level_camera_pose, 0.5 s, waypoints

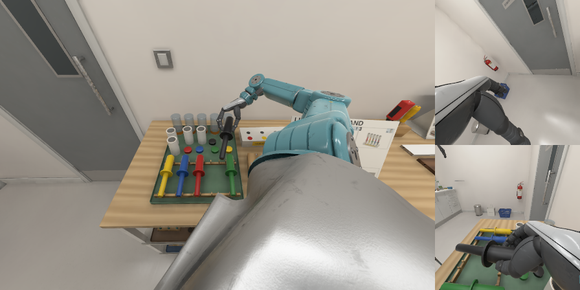R 45 402 491, -12 76 -64, -98 3 21, 29, tips 15 25 124, 21 69 125, 4 70 125. L -536 88 -141, 0 100 0, 85 0 -53, 96, tips 15 12 123, 21 -106 124, 4 -106 125. Base. Head -58 46. Camera 617, 0 72 70, 100 0 0
R511601373488576436402503521029t500500500i500500500m500500500 L366522215500600500585500447096t500500500i500500500m500500500 B500500500 E500500

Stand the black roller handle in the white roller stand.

R527594391494585448414522547015t505532488i499478493m501489496
